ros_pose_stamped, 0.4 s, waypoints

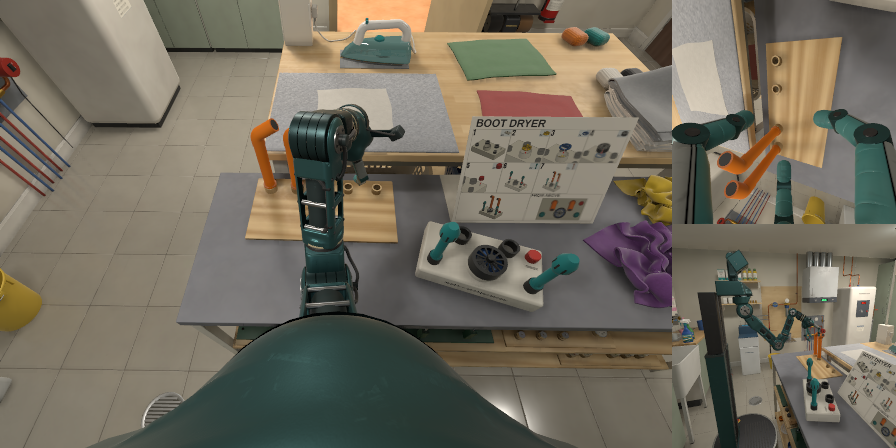R 574 -19 1084, 39 -6 -92, -78 51 -36, 77, tips 0 -47 152, 40 23 152, -41 23 152. Base. Camera 100 1 1555, 55 0 -84, 1 -100 0
pose: {position: {x: 0.5741, y: -0.0190, z: 1.0842}, orientation: {x: -0.480, y: 0.854, z: -0.123, w: 0.160}}
gripper: {position: 0.0766}
thumb: {thumb_x: 0.0000, thumb_y: -0.0467, thumb_z: 0.1519}
index: {index_x: 0.0402, index_y: 0.0232, index_z: 0.1524}
middle: {middle_x: -0.0405, middle_y: 0.0234, middle_z: 0.1525}
base: {forward: 0.0000, left: 0.0000, turn_left: 0.000}

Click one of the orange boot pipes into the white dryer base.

pose: {position: {x: 0.6365, y: 0.1180, z: 1.0940}, orientation: {x: -0.563, y: 0.786, z: -0.137, w: 0.216}}
gripper: {position: 0.0771}
thumb: {thumb_x: 0.0000, thumb_y: -0.0466, thumb_z: 0.1520}
index: {index_x: 0.0405, index_y: 0.0233, index_z: 0.1524}
middle: {middle_x: -0.0406, middle_y: 0.0234, middle_z: 0.1525}
